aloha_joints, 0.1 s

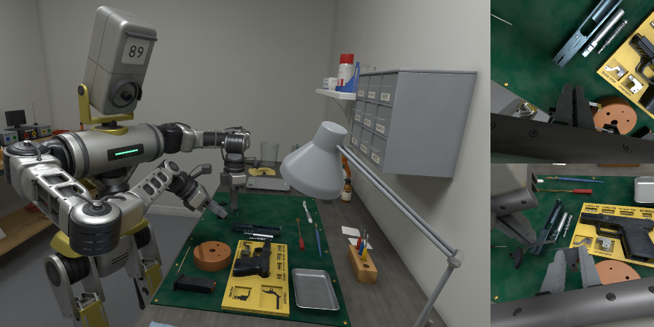R joints 77 7 -91 122 -148 73 68, 338 155 1011, 48 60 -64, 78 -63 0, 19. L joints 76 69 -71 133 -90 98 115, 319 249 998, 0 0 -100, 78 -62 -1, 3. Torso joints 439. Base. Camera 842 -519 1401, -51 82 -27, 84 54 4
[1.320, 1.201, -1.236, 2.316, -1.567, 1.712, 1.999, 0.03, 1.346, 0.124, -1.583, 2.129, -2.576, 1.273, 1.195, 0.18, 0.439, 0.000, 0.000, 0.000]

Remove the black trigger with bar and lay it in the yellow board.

[1.340, 1.066, -1.282, 2.152, -1.658, 1.714, 1.904, 0.00, 1.343, 0.126, -1.586, 2.129, -2.580, 1.271, 1.195, 0.00, 0.440, 0.000, 0.000, 0.000]
